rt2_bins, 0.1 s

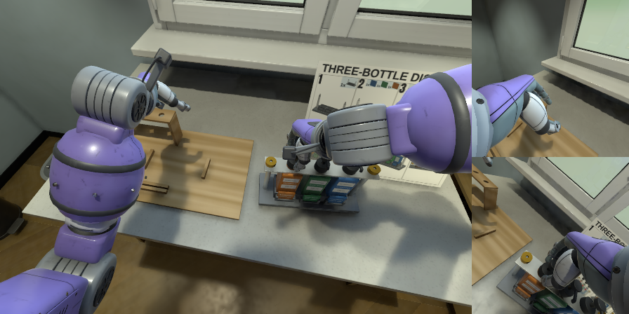R 442 -118 170, 0 0 -100, 100 8 0, 28, tips 15 24 124, 23 67 125, 7 67 126, -10 40 66. L 538 157 242, 45 -44 -78, -71 -71 0, 26, tips 15 -19 124, 15 -76 126, 6 -44 74, -10 -41 66. Base. Head 3 54. Camera 147 4 574, 58 3 -81, 5 -100 0

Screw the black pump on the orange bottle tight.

0 128 128 128 128 128 128 222 128 130 128 128 130 128 128 127 128 128 128 128 128 128 128 128 128 128 186 128 128 128 128 128 128 128 128 128 128 128 128 128 128 128 128 128
